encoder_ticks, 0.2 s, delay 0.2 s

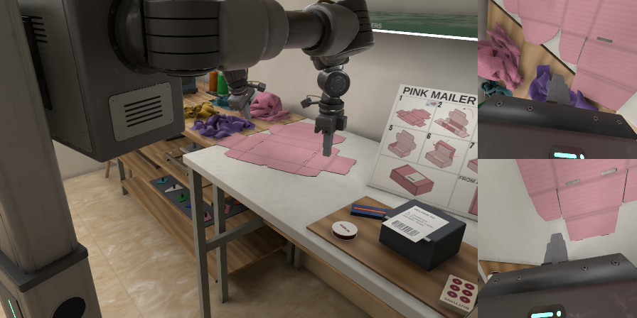R joints 88 13 -114 56 -68 11 38, 640 -211 77, 0 0 -100, 99 13 0, 0. L joints 82 9 -104 46 -55 -14 45, 753 179 80, 43 6 -90, -89 -12 -44, 0. Torso joints 783. Base. Camera -289 -658 526, 69 59 -42, 64 -77 -2
3046,2198,748,2687,1274,2179,2481,0,2976,2148,866,2569,1420,1885,2559,0,783,0,0,2048

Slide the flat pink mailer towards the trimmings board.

2979,2159,723,2586,1328,2185,2437,0,2930,2122,853,2505,1468,1891,2529,0,783,0,0,2048
